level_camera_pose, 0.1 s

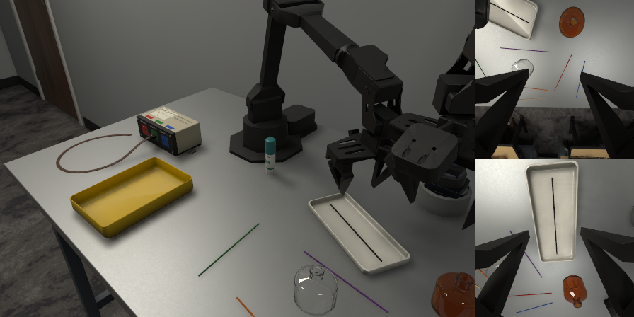R 210 428 595, -4 99 11, 95 0 31, 66. L 239 314 383, -1 100 3, 64 3 -77, 66. Camera 540, -2 51 86, 100 5 0
R553607399496599511595500531066 L560578346499600503564503423066

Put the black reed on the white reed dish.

done
